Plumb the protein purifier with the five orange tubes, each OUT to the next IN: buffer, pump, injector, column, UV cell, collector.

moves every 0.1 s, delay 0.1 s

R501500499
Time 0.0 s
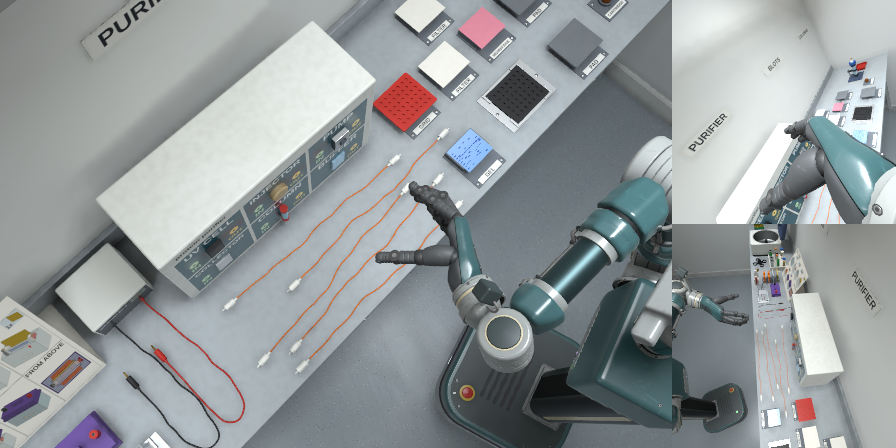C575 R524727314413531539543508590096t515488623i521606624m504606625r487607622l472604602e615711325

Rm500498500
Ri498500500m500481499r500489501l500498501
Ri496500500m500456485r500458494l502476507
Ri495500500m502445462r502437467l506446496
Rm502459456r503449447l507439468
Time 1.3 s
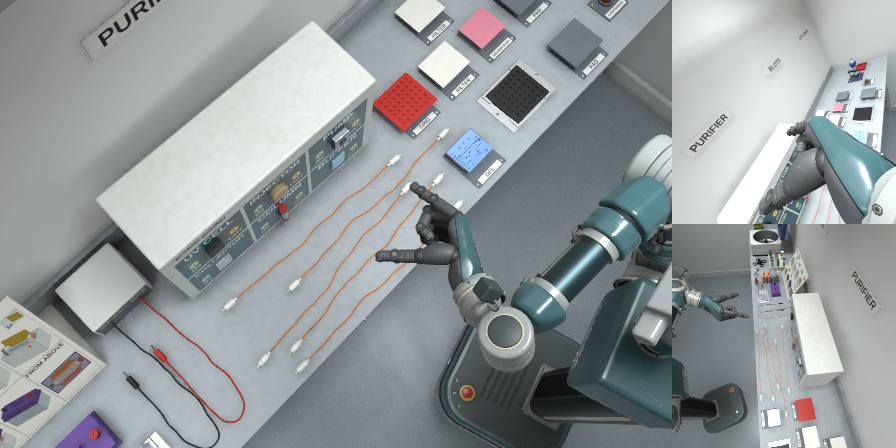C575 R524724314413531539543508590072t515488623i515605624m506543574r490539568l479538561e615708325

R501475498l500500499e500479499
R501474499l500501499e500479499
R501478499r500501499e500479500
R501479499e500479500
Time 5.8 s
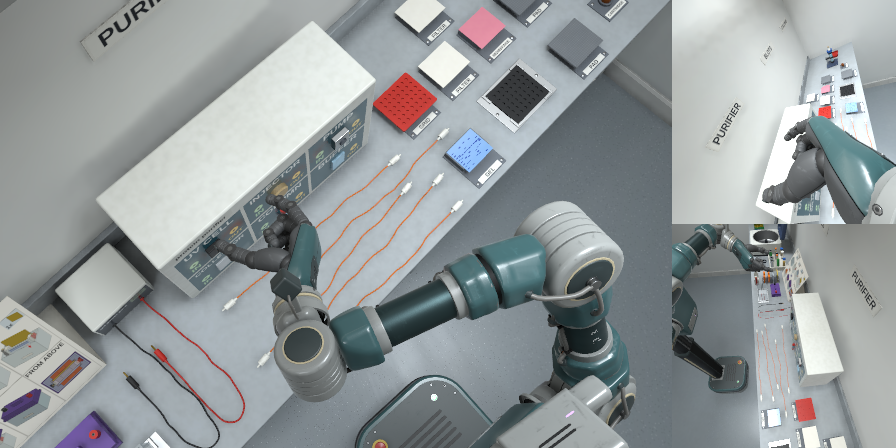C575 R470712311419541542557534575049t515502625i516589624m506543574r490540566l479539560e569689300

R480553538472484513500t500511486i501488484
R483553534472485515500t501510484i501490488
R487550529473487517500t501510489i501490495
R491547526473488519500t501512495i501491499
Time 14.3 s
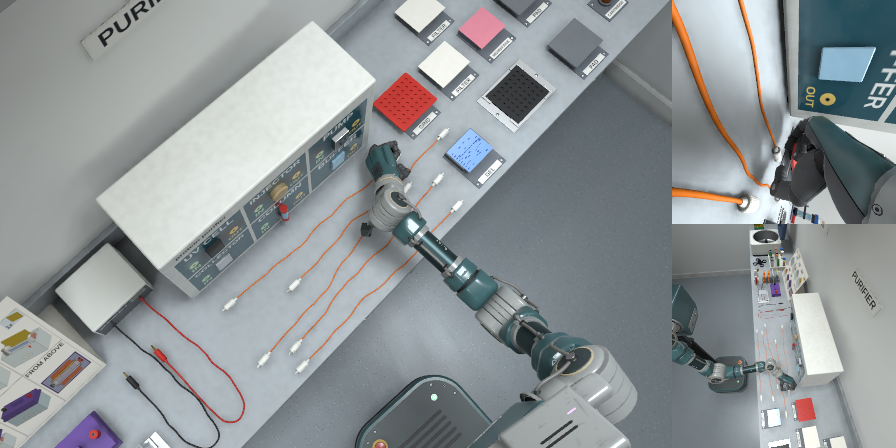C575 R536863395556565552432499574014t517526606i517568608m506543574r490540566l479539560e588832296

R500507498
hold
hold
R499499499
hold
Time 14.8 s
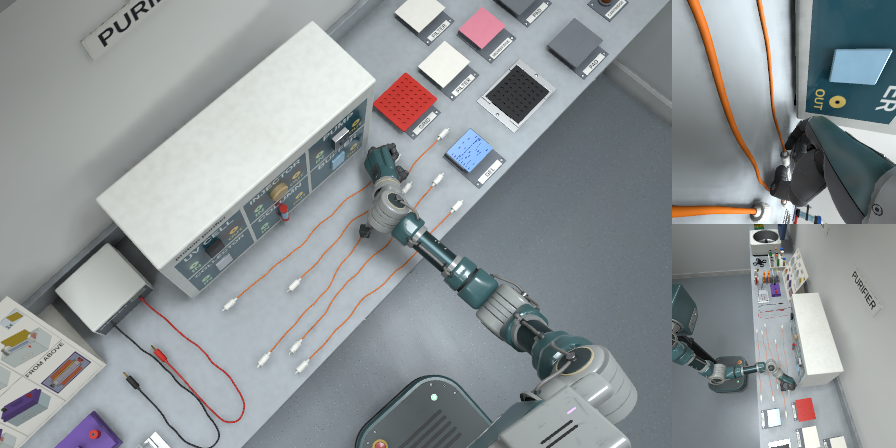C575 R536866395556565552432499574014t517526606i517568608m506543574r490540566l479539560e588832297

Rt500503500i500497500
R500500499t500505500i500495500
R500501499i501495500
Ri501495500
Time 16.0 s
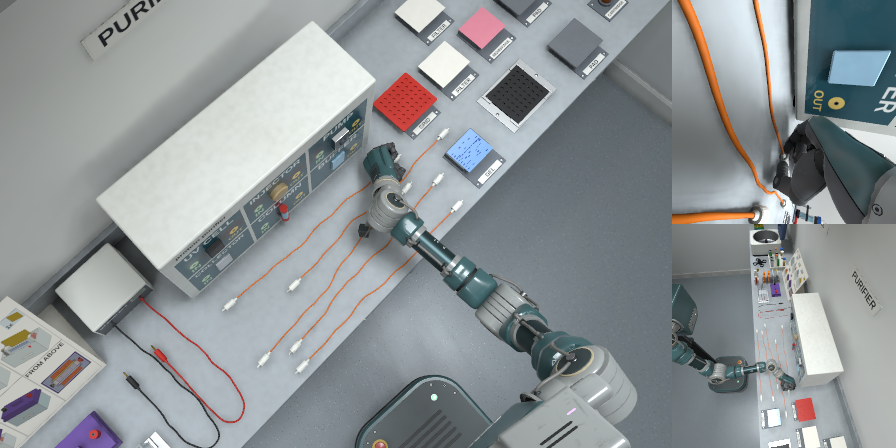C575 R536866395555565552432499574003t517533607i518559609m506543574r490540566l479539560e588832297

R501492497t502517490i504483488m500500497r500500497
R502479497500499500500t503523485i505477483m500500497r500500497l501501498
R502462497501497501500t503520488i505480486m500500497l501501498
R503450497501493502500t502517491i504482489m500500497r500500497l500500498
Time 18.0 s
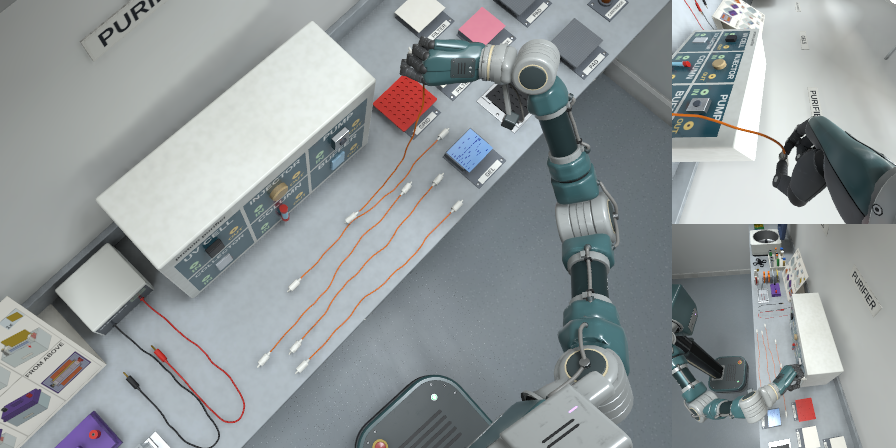C575 R534758402443556560418468452003t518534607i518558609m506545562r490542556l478542551e615789335

R482469478500481506500
R472499462498488504500
R469520454497495502500t502523484i505478482r500501500
R470529454497499501500t501519487i504481486r500502499
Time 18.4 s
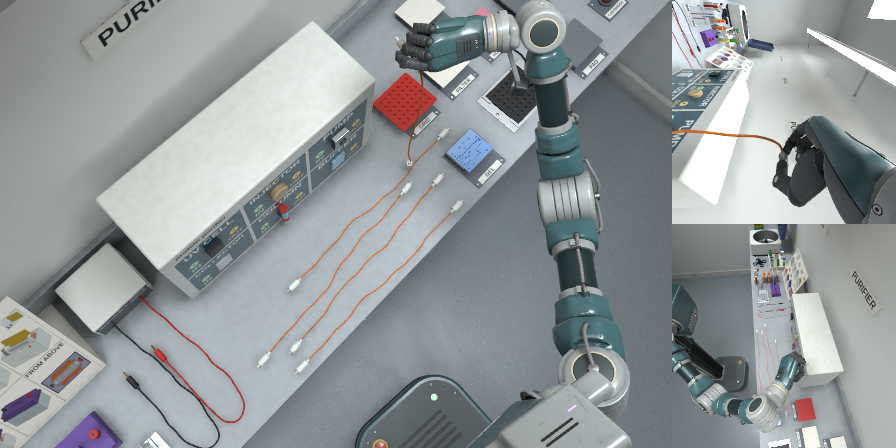C575 R525745391423550540439462430003t518534607i518558609m506545562r490542556l478542551e604786338

R471533454496501501500t500515491i503484490m500500499l500501499
R470533455496501501500t500512493i502487492
R470533455496500500500
R470533455496500500500m500500501l501499500
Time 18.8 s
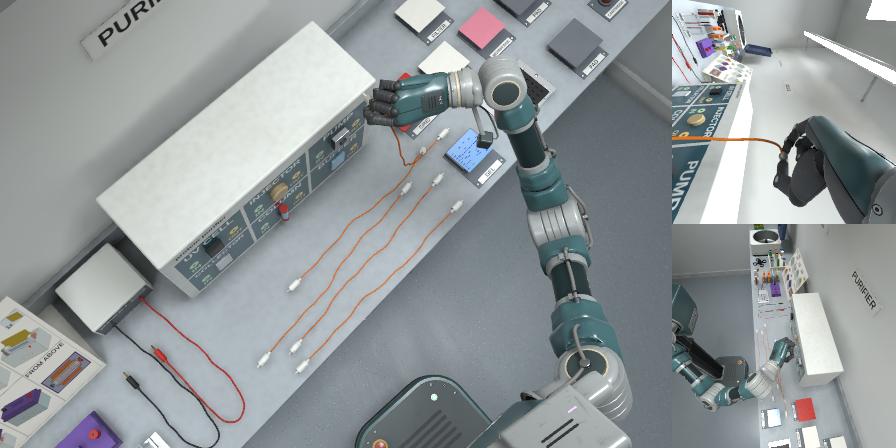C575 R512759372423551538439457433002t516535606i522557609m506545562r490544555l478543550e604801331

R472536456496501500500t503511495l501499501
R475540460496501500500
R487547473496500501500
R500555487496500501500
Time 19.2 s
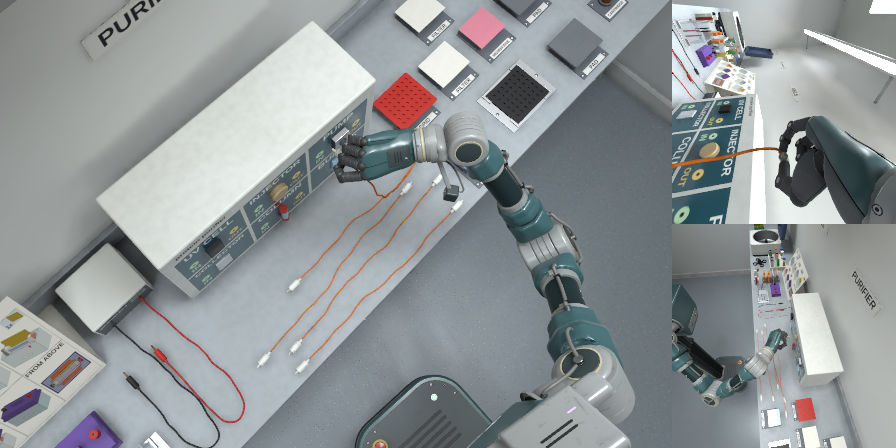C575 R501776355423553536438453437001t516535606i524556609m506546563r490544555l478542551e605814321

R511558503496501501500
R516558513496501500500
R512557519496500500500t505511495i497488491r500499500
R504555521
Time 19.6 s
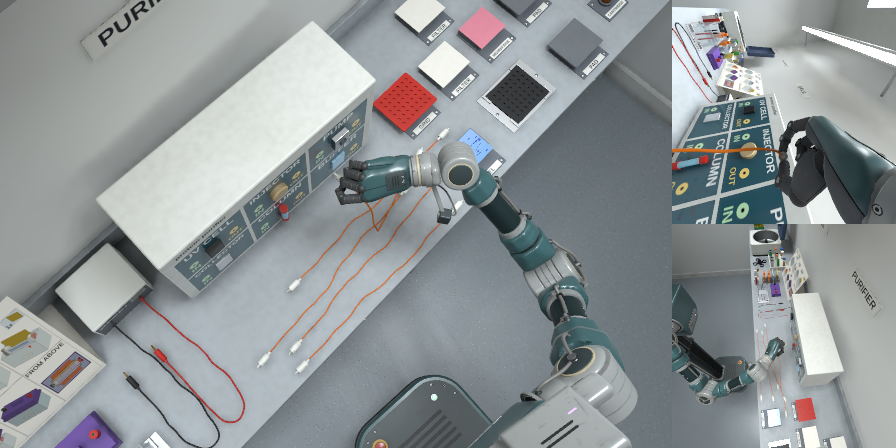C575 R505801358423555533438449441001t516535606i524557609m506546563r490544555l478542551e611823310

R490543523499500499500
R480527524t503513493i501486491
R478512522t502516490i503485489
R483503516t502519488i503482487
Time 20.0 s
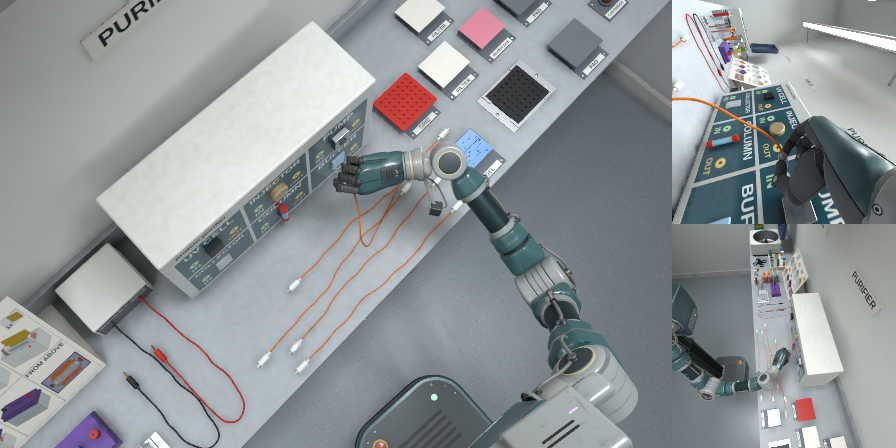C575 R500817368423555532438448441003t520534607i520557609m506546563r490543556l478542551e602823312

R491499508t502521487i503480485
Rt501517490i503483489m500500499r500501499
Rt501513493i503487492l500500499
Ri502488492
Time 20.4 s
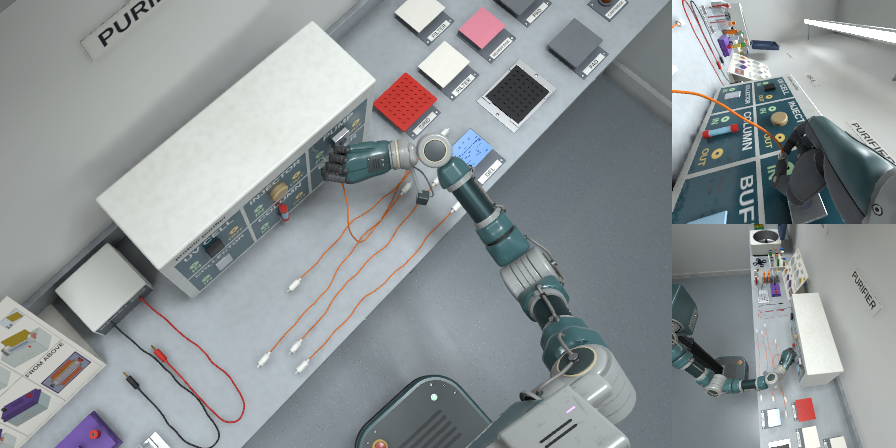C575 R497817372423556532438448441003t520533607i518557608m506546562r490543555l478542551e599822313

Ri503488493
R499499499501499500500m500500501r500500501l500500501
R499497501501496501500t501512494i495488492
R498496502501494502500
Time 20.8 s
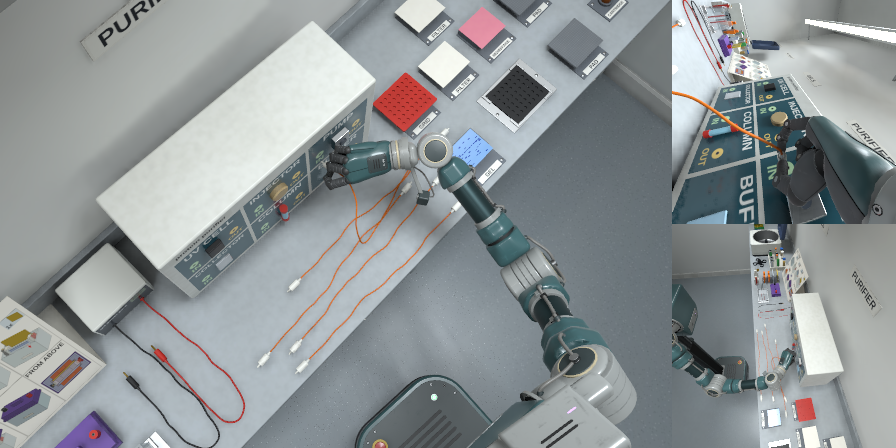C575 R497817372423555531439448440001t518535606i527555608m506545562r490544555l478542550e598821314

R498496502501494502500t504511495i495488491
R498497501
R497497501501499500500
R497499501i502488493l501500500
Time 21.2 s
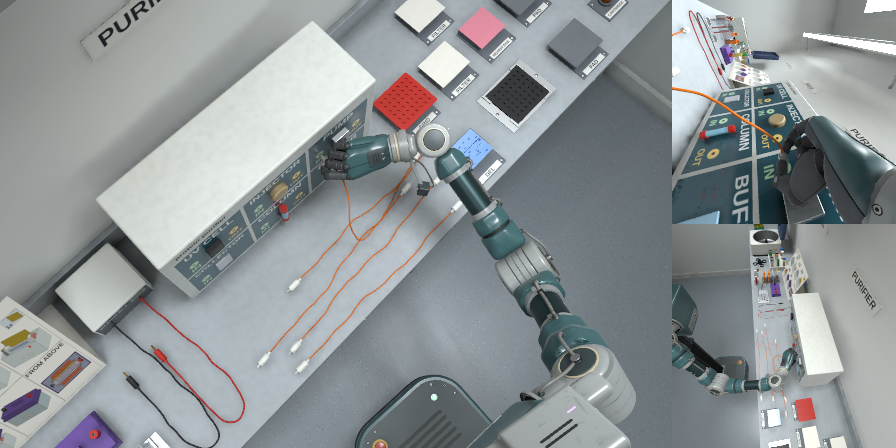C575 R496816374420553527444448436003t520533607i518557608m506546563r490544556l478542551e595819316

R497500502
R498500502
Rt500515491i503486491
Rt500518490i503484490
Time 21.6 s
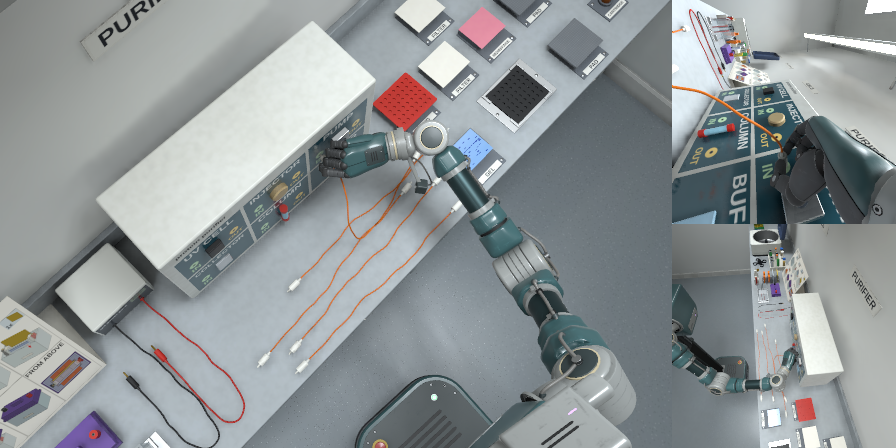C575 R495816374420553527444448435003t521533607i518557608m506546563r490544556l478542551e594818317

Rt500520488i504482488
Rt501523485i505479485
R499499500t502525484i505478483
Rt502526482i506477482
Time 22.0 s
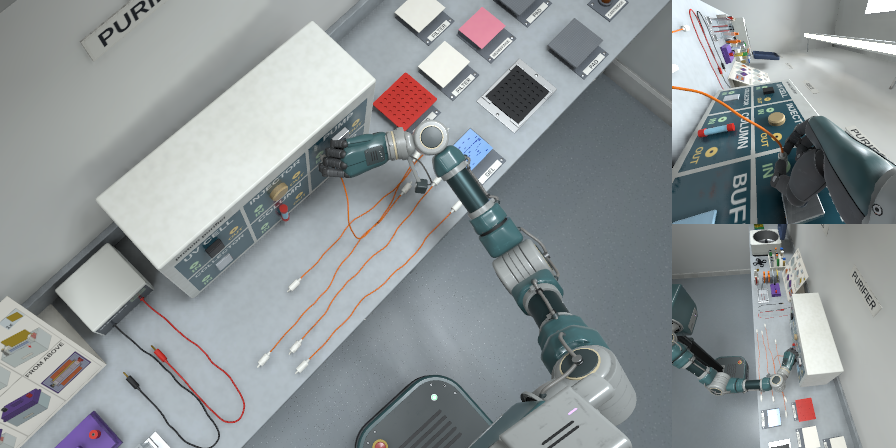C575 R495816374420553527444448435003t521534607i518557608m506546563r490544556l478542551e594818317

hold
Rt501525482
R498500502
R495500506
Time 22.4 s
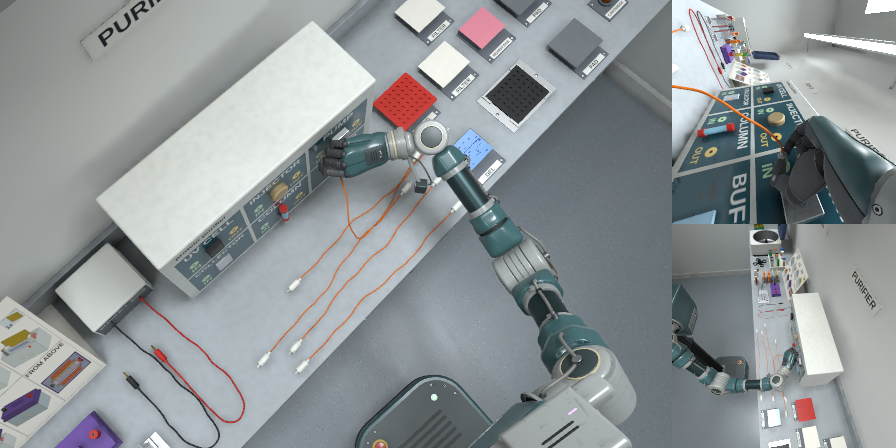C575 R495816374420553527444448435003t521534607i518557608m506546563r490544556l478542551e594818317

R493499507
R495500506
hold
Rt498524483
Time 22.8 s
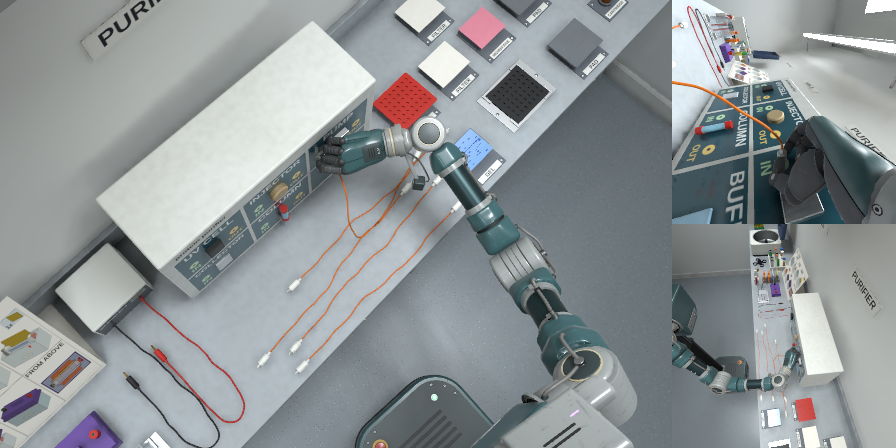C575 R493816376419553526444448435002t523534606i518557608m506546563r490544556l478542551e592817318

hold
R496501503
R494501506
R494501507
hold
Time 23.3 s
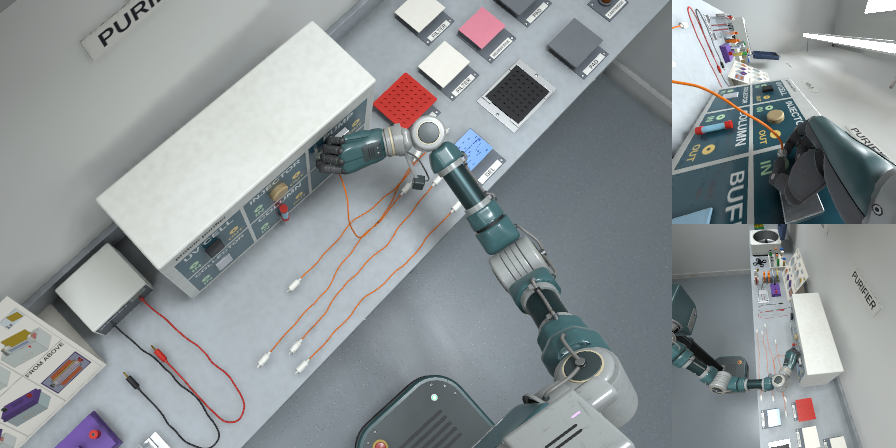C575 R493816376419553526444448435002t524534606i518558608m506546563r490544556l478542551e591816318

hold
R493502508
R491502510
hold
hold
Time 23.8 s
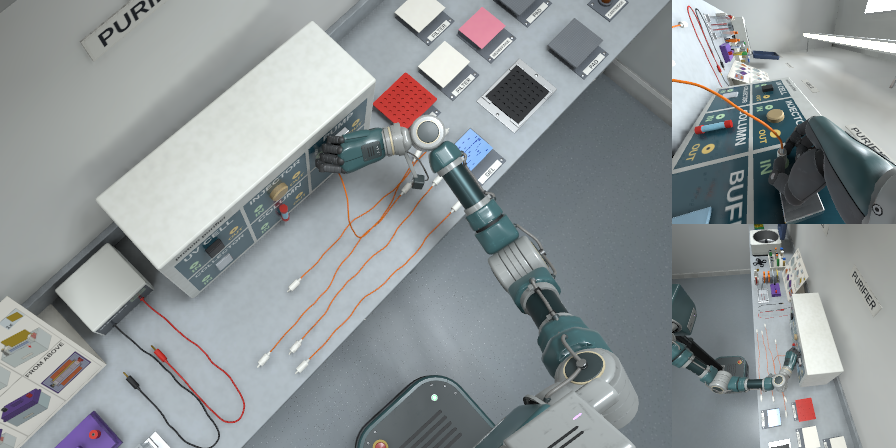C575 R493816377420553526444448435002t525535606i518558608m506546563r490544556l478542551e590816319

hold
hold
hold
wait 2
Rt498523486i506477483
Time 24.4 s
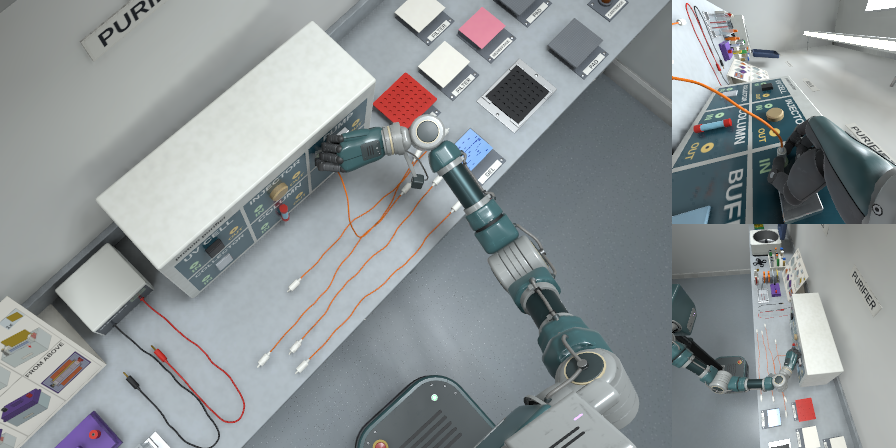C575 R493815377420553527444448436002t526535605i518558608m506546563r490544556l478542551e590816319

R494503505t497512494i502487493
R496503502500499500500t499500500i500499500
Rt500499500i500501500
R496503502t500498500i500502500
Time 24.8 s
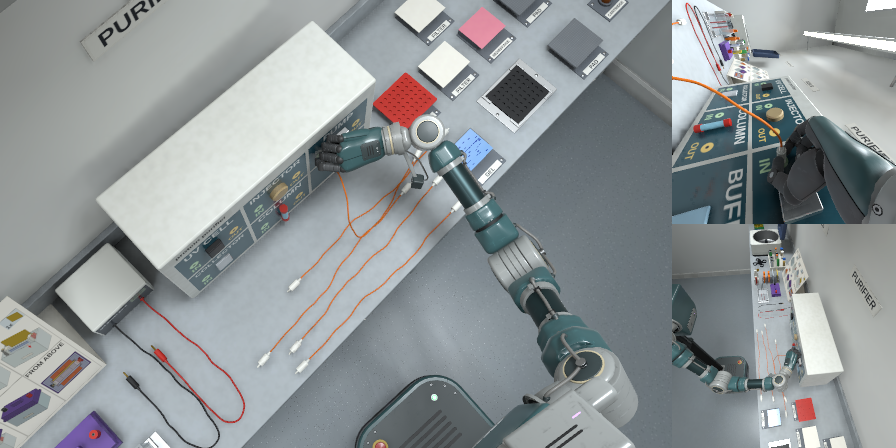C575 R493816377420553527444448436002t527535605i518559608m506546563r490544556l478542551e591816319

R499503499500501500500t499497501i500502500
R502503495499502499500t499495501i500503500
R508502490499503499500t496493502i499506499m500499505r500500503l500499502
R513499486499504499500t493496501m500499506r500498506l501498506
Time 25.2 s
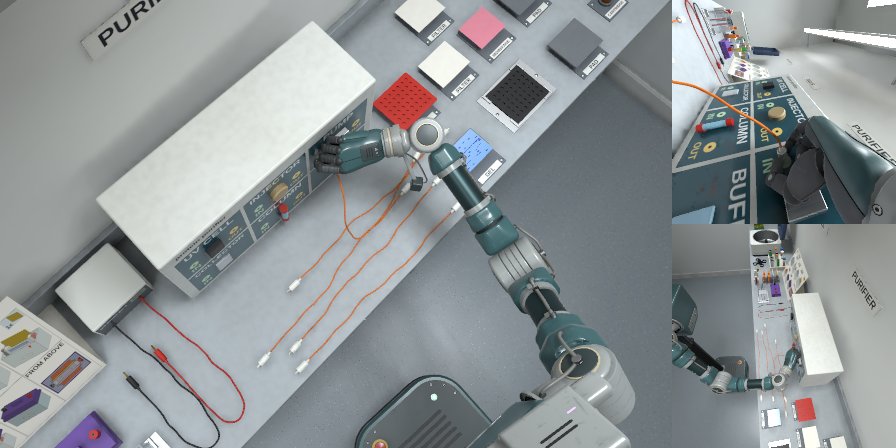C575 R493817376421554529441448438009t526530606i518563608m506545564r490544557l478542551e594819317

R513498486499504499500t493500501i499502500m500500506r500496505l500498504
R509499490499503500500i500499500m500500506r500498505l501498504
R504500494m500499505r500500502l501499503
Rt499500500m500499504r500500502
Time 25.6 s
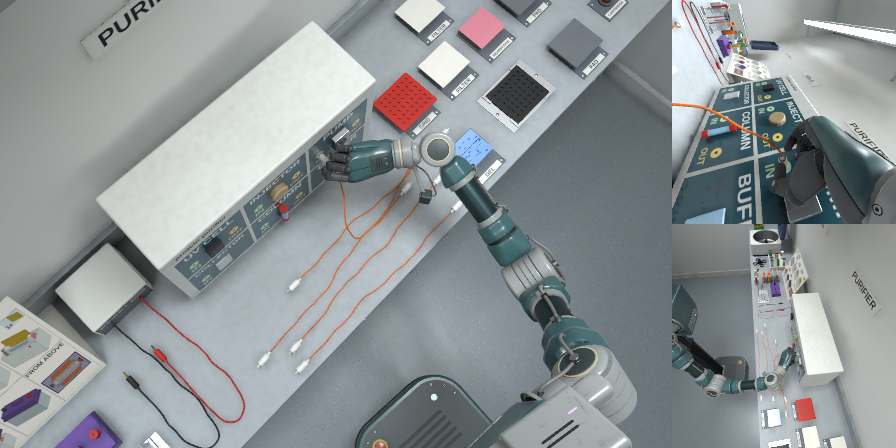C575 R498817372423555532438447442010t519530607i518564608m506544572r490541563l479539557e600822313

Rr500500502l500500502
Rt499500500
Rr500500502l500500501
hold
hold
R500500498
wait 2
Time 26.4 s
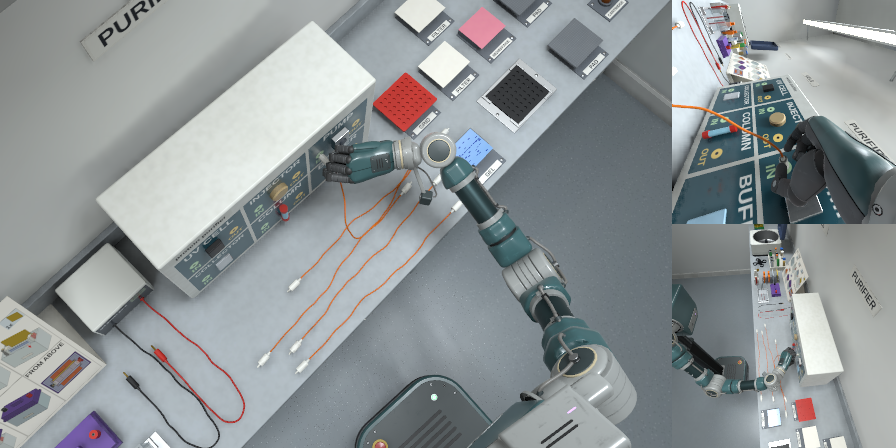C575 R498817372423555532438447442009t518530607i518564608m506543574r490541566l479539559e600822313

hold
R498501497t500505500i501495500
R496502496
Ri501495500
Ri500495500
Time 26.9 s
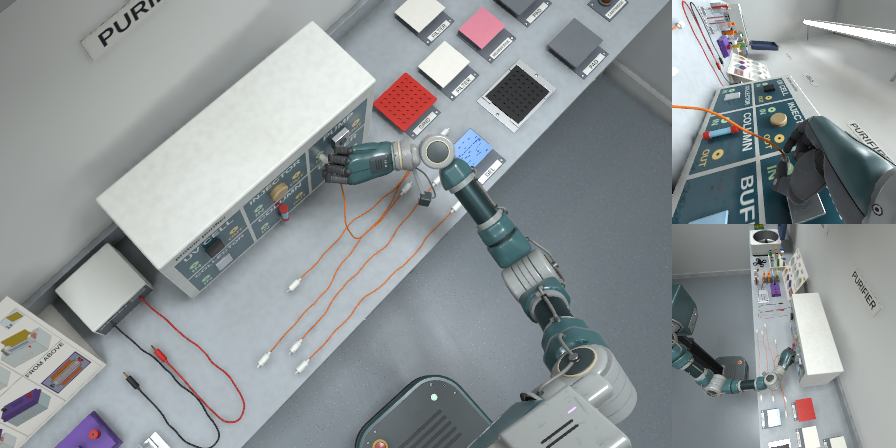C575 R497818371423555532438447442003t518534607i518560608m506544574r490541566l479539559e599822312

Ri500495500
Rt500502500i500495500
Rt500503500i501495500
Ri501495499
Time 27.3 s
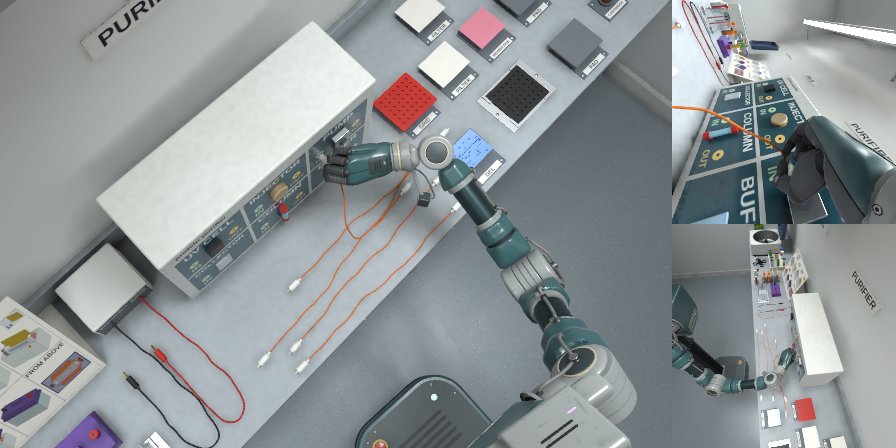C575 R497818371423555532438447442000t518536607i519555608m506544574r490541566l479539559e599822312

Rt500503500i501495499
Rt500501499i500500499
Rt500503498i500497498
R499499499t500507496i501493496m500500498r500500497l500501498
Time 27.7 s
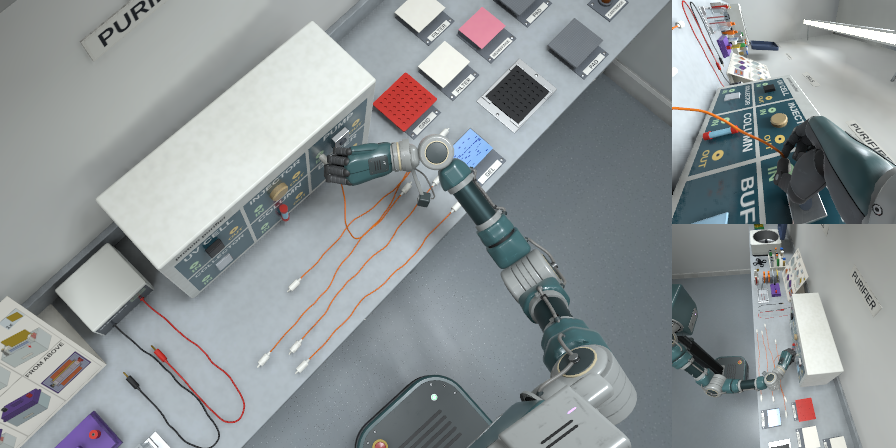C575 R497818371423555532438447442000t518537607i519553608m506544574r490541566l479539559e599822312

R498498500t501511494i502489494m500500497l501500497
R495498503t501512493i502488493m500500497r500500497l501500497
R493498505t502513492i503487491m500500497r500500497l501501498
Rt501515492i502487491m500500497l500500498
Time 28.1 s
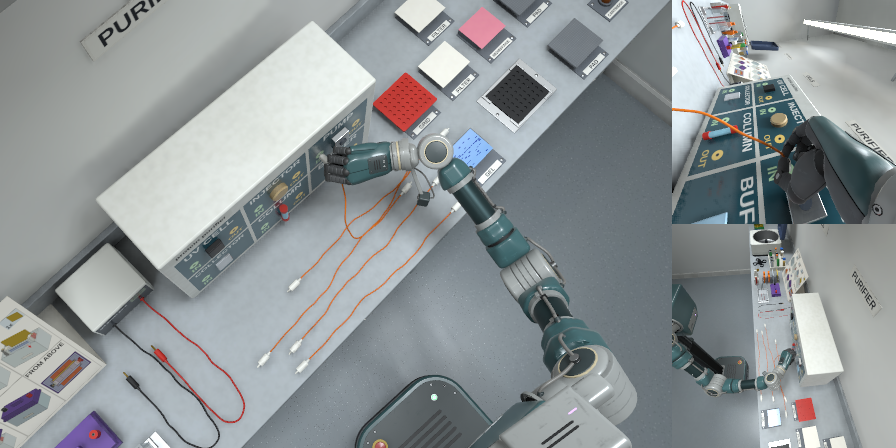C575 R497817372423555531438447441000t519539605i520550607m506544571r490540563l479539556e598822313

R495499504t501516492i502486491m500500497r500500497l500500498
Rt501517491i503485490m500500497r500500497l500500498
Rm500500497l500501498
R495500504m500500497r500501497l500501498
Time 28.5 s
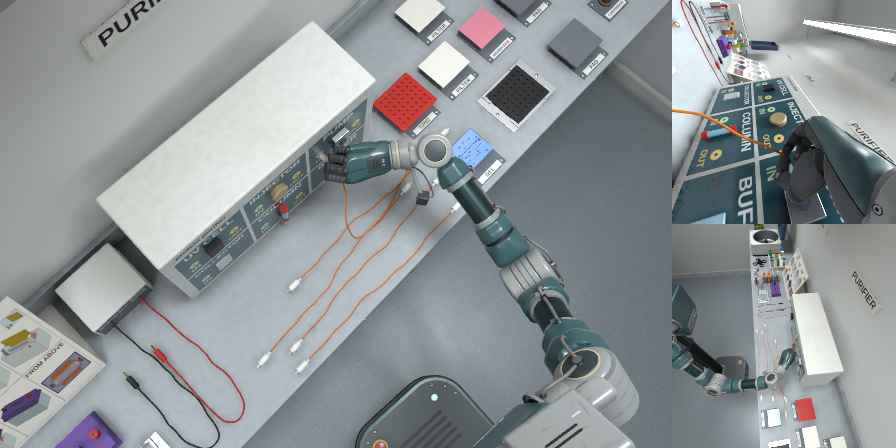C575 R496817372423555531438447441000t519539604i520550605m506544566r490540559l479540553e598821313

R492499506m500500497l500501498
R490499508
R491499508m500501498r499501499l500501499
hold
